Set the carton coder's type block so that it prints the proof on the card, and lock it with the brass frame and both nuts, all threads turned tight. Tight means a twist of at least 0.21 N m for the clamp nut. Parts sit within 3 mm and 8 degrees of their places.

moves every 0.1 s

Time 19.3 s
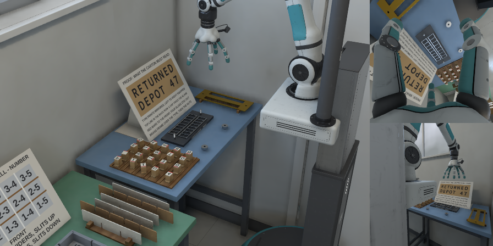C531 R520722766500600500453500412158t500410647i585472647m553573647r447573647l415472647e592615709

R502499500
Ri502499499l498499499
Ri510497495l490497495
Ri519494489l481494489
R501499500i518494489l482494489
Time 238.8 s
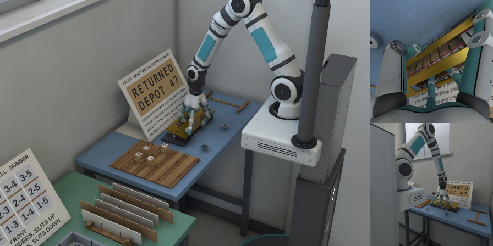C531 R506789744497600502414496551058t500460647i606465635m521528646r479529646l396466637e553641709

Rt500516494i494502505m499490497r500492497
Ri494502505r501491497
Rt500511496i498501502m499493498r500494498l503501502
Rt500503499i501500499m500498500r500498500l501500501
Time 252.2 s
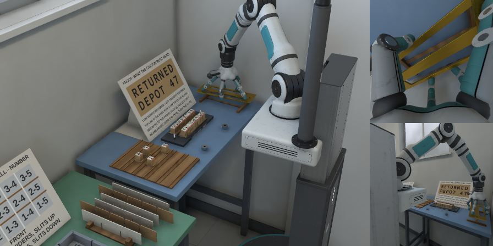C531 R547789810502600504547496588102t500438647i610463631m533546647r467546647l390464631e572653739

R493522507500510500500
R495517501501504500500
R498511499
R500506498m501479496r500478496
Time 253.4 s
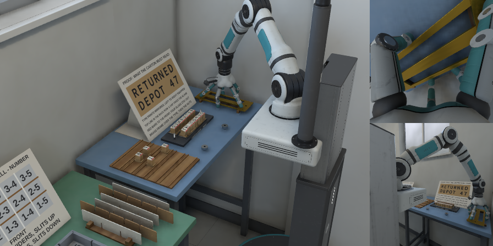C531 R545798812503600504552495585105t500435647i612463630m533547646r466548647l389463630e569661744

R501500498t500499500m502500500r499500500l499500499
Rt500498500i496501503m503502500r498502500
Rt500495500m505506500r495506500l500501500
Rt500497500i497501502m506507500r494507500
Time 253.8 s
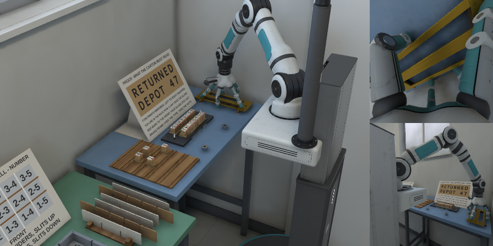C531 R544798812502600504552495585114t500431647i609464632m537551647r463551647l388464630e569661744

Rt500499500i503500497m503504500r497504500l499500500
Rt500501500i505499495
Rt500499500m501502500r499502500
Rt500499500i505499495
Rt500499500i505499495
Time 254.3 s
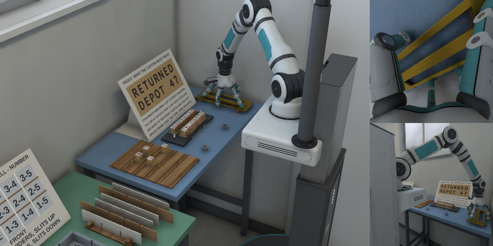C531 R545798812502600504552496585122t500430647i611464631m540555647r460556647l387463629e569661744

Ri504499495
Rt500501500i504499494
R500498499i504499494
R500495499i504499494
R501491499i503499495
R501485499i502499498
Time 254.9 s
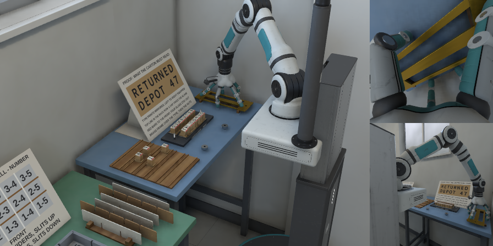C531 R545797811502600504552495585122t500431647i612464630m540556647r460556647l387464629e569660744

R501481499i501499499
R500479500
R500480499i502499498
R500487499i501500499
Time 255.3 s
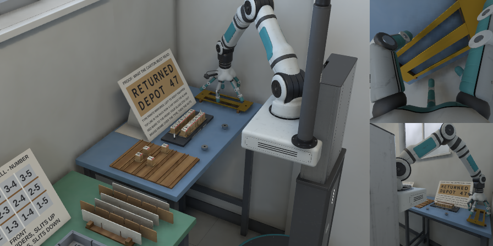C531 R545788812502600504552495585121t500431647i612463630m540556647r460556647l387464629e570655740

hold
hold
R498492496499496500500t500502500m499499500r501499500
R495485491499491500500t500505500m497496500r503496500
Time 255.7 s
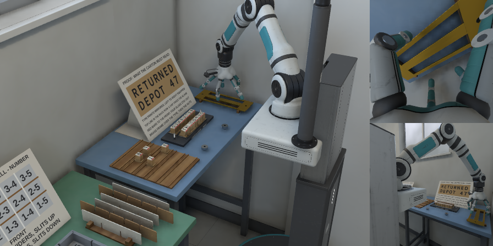C531 R545787811502600504552495585121t500431647i613464629m540556647r460556647l387464629e570654739

R490487484498484500500t500508500m495493500r505494500
R485493477497477499500t500509500m497496500r506492500
R480496471496471499500t500501500m497496500r503496500
R477497467496467498500t500499500m498497500r502497500
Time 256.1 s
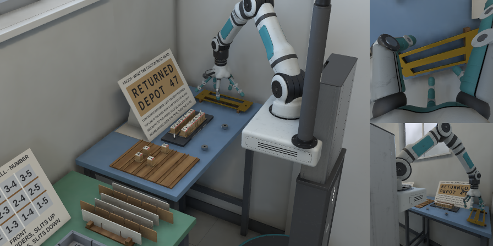C531 R538783802503600500520499598105t500440647i613464629m536550647r465548647l387464629e568650734

R475497464496464497500t500499500m498497500
R473497462495462497500t500502500
R473496462495461497500t500499500
R473495462496461496500t500506500i498500501m496495500r504495500l502500502
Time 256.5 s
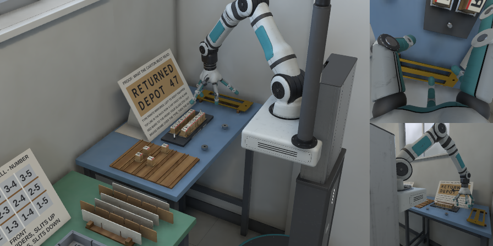C531 R526782786508600497464506593103t500439647i613464629m534548647r466548647l387464629e561647728

R473496461497461495500t500501500i500499500m500499500r500499500l500499500
R473496461498461495500t500504500i500499500m498498500r502497500l501500500
R473496461499461495500t500501500i501500499m501502500r498502500l499500499
R473496461499461495500t500501500r499502500l499500499
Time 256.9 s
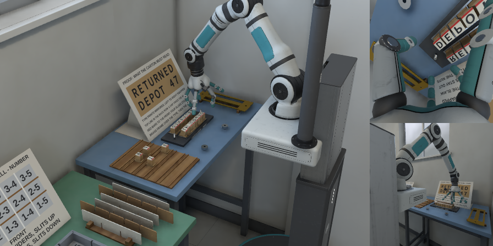C531 R514780769517599502418513556097t500443647i613463629m533545647r467545647l388463630e554645718

R474496461500461495500t500499500
R474495462501461496500
R475494463501463496500i502499498
R477494465502466496500
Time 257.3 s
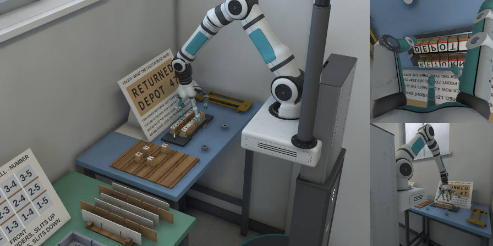C531 R503778753520597514402519502100t500442647i609465633m534547647r466547647l387463629e549642707

R480496470502470497500
R484499475502474498500i504499496
R489504482502482499500
R493508489501489500500
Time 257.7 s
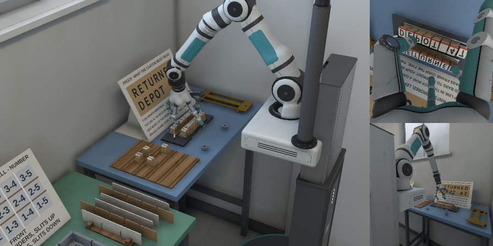C531 R495778742516596525409524466100t500442647i609464632m534547647r466547647l387463629e546641699

R498506496500495500500
hold
hold
R502500500
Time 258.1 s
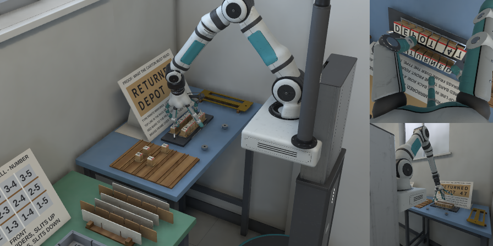C531 R494780741515596526411524461100t500442647i609464632m534547647r466547647l387463629e545642699

hold
R501503501
R501510501
R501515501
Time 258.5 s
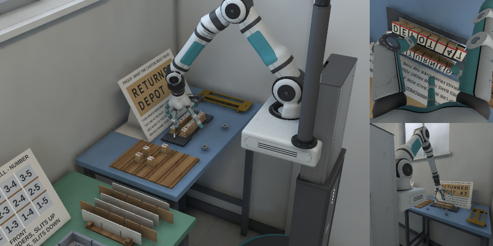C531 R494782741515596526411524462100t500442647i609464632m534547647r466547647l387463629e544643699

R501515501
R501513501500500500500
R502510501
R502507500
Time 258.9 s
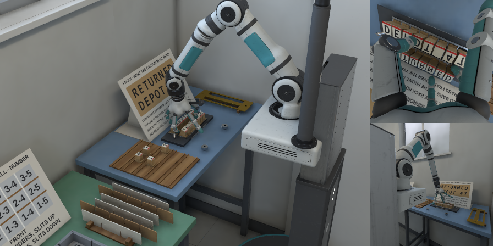C531 R494788741515595526411524462100t500442647i609464632m534547647r466547647l387463629e540647701

R501503500
R501501500
R503500500
R504500499m501501500
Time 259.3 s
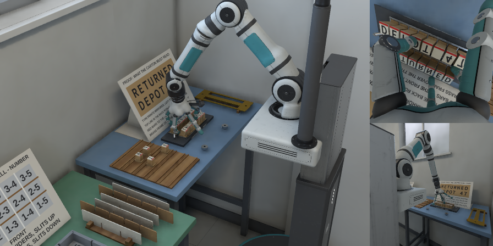C531 R494789741515596525411524462099t500442647i609464632m533546646r466547647l387463629e540647701

R504500499
R504500499
R504500499m503501501
R504500499
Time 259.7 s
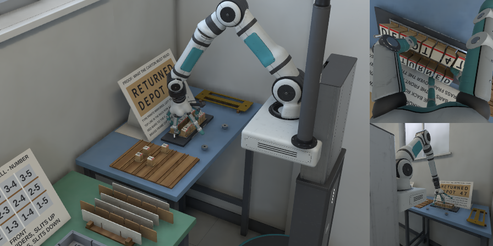C531 R495789741515596525411524462099t500442647i609464632m532547646r466547647l387463629e540646701

hold
R502499500m505500500
R500499501m506499500
R498496502m507499500
